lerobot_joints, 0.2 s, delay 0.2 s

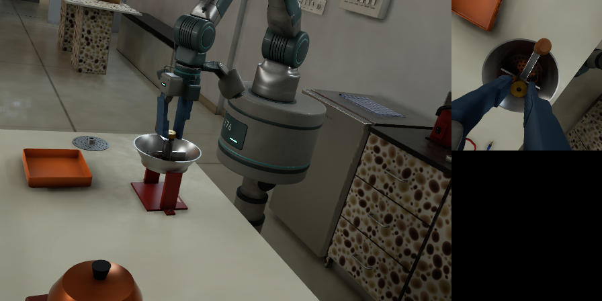R joints -28 37 103 1 40 -71, 515 263 181, 0 1 -100, -99 -15 0, 28. Torso joints 266. Camera 1035 1235 580, -54 -77 -35, -84 49 22
{"j1.pos": -28.2, "j2.pos": 36.8, "j3.pos": 103.2, "j4.pos": 1.1, "j5.pos": 39.5, "j6.pos": -71.4, "grip.pos": 31, "t1.pos": 266.0}

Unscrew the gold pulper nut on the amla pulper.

{"j1.pos": -27.1, "j2.pos": 36.9, "j3.pos": 103.0, "j4.pos": -0.2, "j5.pos": 39.6, "j6.pos": -125.9, "grip.pos": 0, "t1.pos": 266.1}
